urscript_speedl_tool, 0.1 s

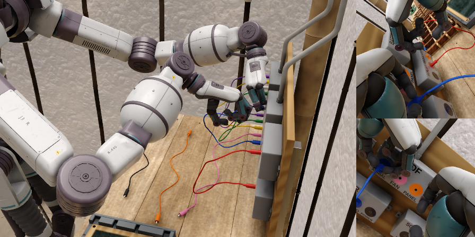R 175 607 954, 29 95 -11, 94 -31 -17, 12, tips 24 35 133, 26 82 135, 9 54 92. L 279 604 1050, 28 95 -15, 17 10 98, 3, tips 25 -41 133, 27 -72 136, 9 -56 78. Base. Camera 872, 0 52 85, 100 0 0

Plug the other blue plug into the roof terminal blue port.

speedl(in_tool([0.000, 0.000, 0.000, 0.00, 0.00, 0.00]), a=5) # right
rq_move(229) # right
set_thumb([0.000, 0.000, 0.000]) # right
set_index([0.000, 0.000, 0.000]) # right
set_middle([0.000, 0.000, 0.000]) # right
speedl(in_tool([-0.012, 0.000, 0.004, -0.04, -0.11, 0.09]), a=5) # left
rq_move(254) # left
set_thumb([0.000, 0.000, 0.000]) # left
set_index([0.000, 0.000, 0.000]) # left
set_middle([0.000, 0.000, 0.000]) # left
set_base([0.000, 0.000, 0.00])
